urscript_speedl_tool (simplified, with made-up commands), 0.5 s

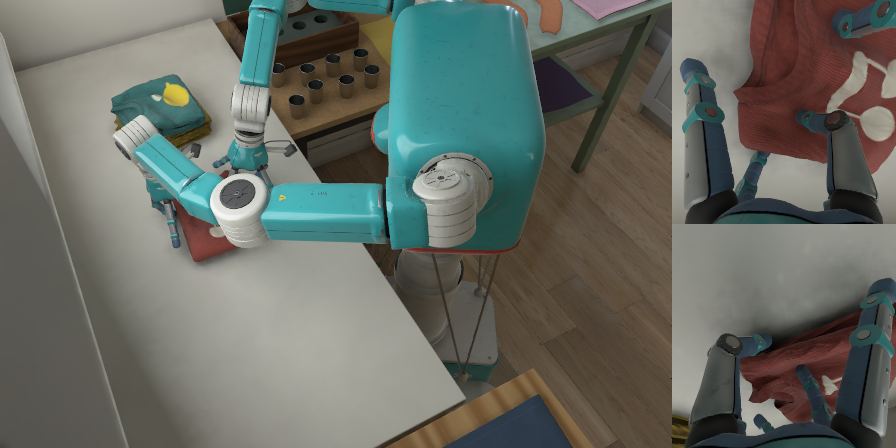R -188 1001 876, -14 98 -17, -62 -22 -75, 42, tips 0 -27 123, 96 0 109, 0 28 123, -93 0 112. L -312 1001 813, 21 98 1, 98 -21 3, 39, tips 0 26 123, 92 0 112, 0 -26 123, -96 0 108. Base. Camera 1799, 1 79 61, 100 -1 0

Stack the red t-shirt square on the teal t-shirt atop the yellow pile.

right: speedl(in_tool([0.001, 0.008, 0.005, 0.00, 0.00, 0.00]), a=5)
right: rq_move(197)
right: set_thumb([0.000, 0.012, -0.001])
right: set_index([0.000, 0.000, 0.000])
right: set_middle([0.000, -0.010, 0.000])
right: set_ring([0.000, 0.000, 0.000])
left: speedl(in_tool([0.000, 0.009, 0.007, 0.00, 0.00, 0.00]), a=5)
left: rq_move(210)
left: set_thumb([0.000, -0.015, 0.000])
left: set_index([0.000, 0.000, 0.000])
left: set_middle([0.000, 0.012, 0.000])
left: set_ring([0.000, 0.000, 0.000])
set_base([0.000, 0.000, 0.000])
